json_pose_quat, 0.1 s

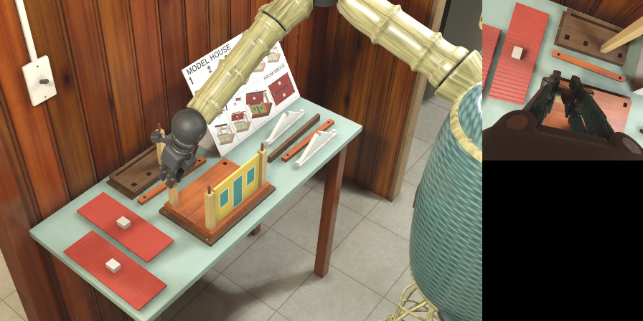R 837 -3 137, 35 -10 -93, -28 -96 0, 19. Camera 168 1061 1302, 30 -68 -67, -92 -40 0
{"arm": {"position": [0.837, -0.003, 0.137], "rotation": [0.026, 0.973, -0.139, 0.184], "gripper": 0.019}}

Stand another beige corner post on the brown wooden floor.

{"arm": {"position": [0.837, -0.003, 0.136], "rotation": [0.027, 0.973, -0.139, 0.184], "gripper": 0.036}}
